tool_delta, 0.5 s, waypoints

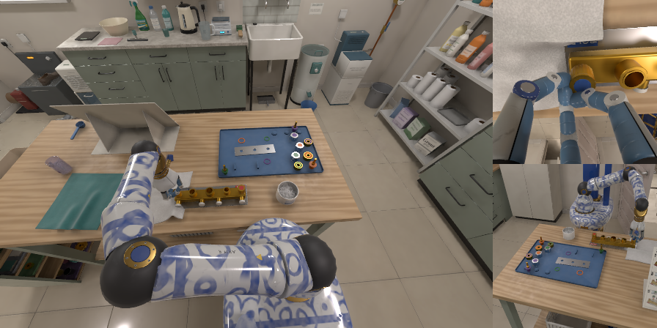R -290 643 324, -1 100 0, 87 1 -50, 10, tips 0 -13 147, -12 7 133, -9 -9 141. Base. Head -4 54. Camera 1587, 0 81 59, 100 0 0

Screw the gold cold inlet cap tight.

R506504505500501500505t500496499i526504513m493515506 B500500500
